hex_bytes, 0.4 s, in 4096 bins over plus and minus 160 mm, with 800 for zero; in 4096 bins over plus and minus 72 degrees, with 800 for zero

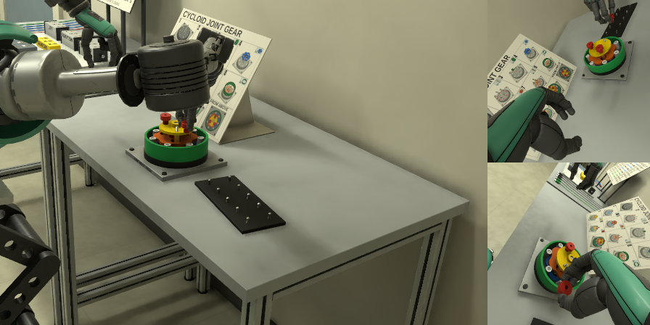R -91 484 1264, 0 100 -1, -38 1 93, 18, tips 15 30 124, 24 63 125, 6 62 126, -10 43 56, -22 42 51. L -339 447 1546, 0 100 0, -100 0 10, 36, tips 15 -21 125, 24 -72 126, 6 -72 125, -10 -40 66, -21 -39 59. Base. Camera 1469, 3 41 91, 100 -7 0

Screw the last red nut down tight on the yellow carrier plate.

822A8D8068007FD6CDF888008008008008008008008008008008008008008008008008008008008008009F0800800800800800800800800800800800800800800800800800800
